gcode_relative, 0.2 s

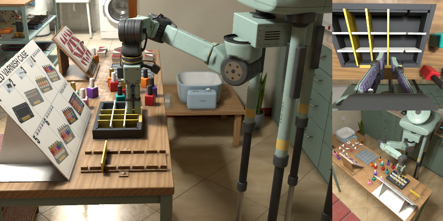R 621 84 52, 0 -1 -100, -18 -98 1, 16. Base. Camera 790 1277 562, -21 -89 -40, -97 22 1

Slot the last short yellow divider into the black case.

G91 G1 X0.4 Y1.5 Z20.4 A0.0 B0.1 C-0.5 S16.0
